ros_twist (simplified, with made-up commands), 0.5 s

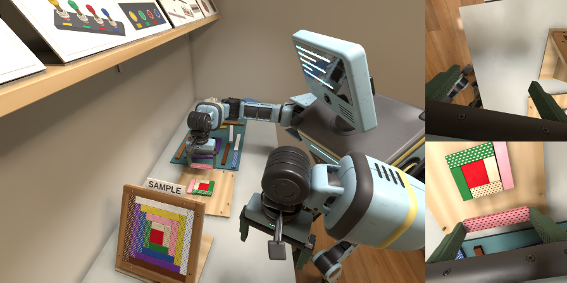R 566 -279 85, 0 -1 -100, 82 -57 0, 99. L 580 210 226, 0 -1 -100, 60 -80 0, 110. Base. Camera 779 404 666, -30 -78 -55, -92 38 -3

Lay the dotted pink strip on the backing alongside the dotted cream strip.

right_twist: {linear: {x: 0.003, y: 0.026, z: -0.003}, angular: {x: 0.00, y: 0.00, z: 0.03}}
right_gripper: {position: 0.093}
left_twist: {linear: {x: 0.000, y: 0.000, z: 0.000}, angular: {x: 0.00, y: 0.00, z: 0.00}}
left_gripper: {position: 0.110}
cmd_vel: {linear: {x: 0.000, y: 0.000}, angular: {z: 0.000}}
